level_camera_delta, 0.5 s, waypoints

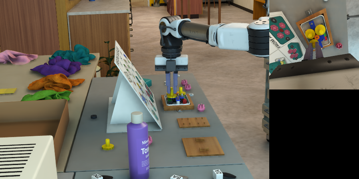R 112 437 1429, 0 100 0, 99 0 -14, 10. Base. Camera 497, -1 29 96, 100 4 0

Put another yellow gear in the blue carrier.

R500504500500499500515 B500500500
